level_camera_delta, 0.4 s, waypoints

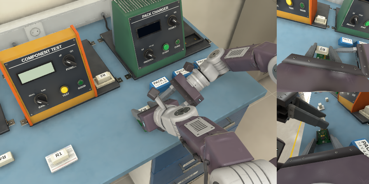R 73 775 521, -74 52 -44, -51 0 86, 59. L 16 728 507, -38 68 63, 86 0 51, 49. Camera 793, 0 78 62, 100 0 0

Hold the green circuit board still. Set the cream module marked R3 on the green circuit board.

R500500500500500500490 L518508504498501499490
